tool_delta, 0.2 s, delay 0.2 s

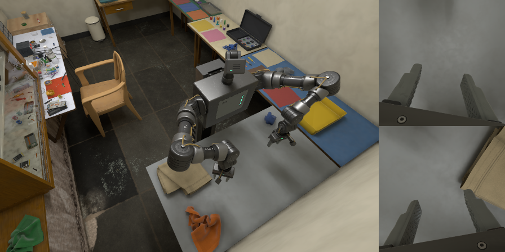R 190 1040 347, 0 100 -9, -97 3 26, 60. L 557 1047 578, 1 100 0, -94 1 -33, 55. Base. Camera 2038, 1 83 56, 100 -1 0

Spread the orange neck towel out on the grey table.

R570518480503511485505 L500500500500500500500 B500500500
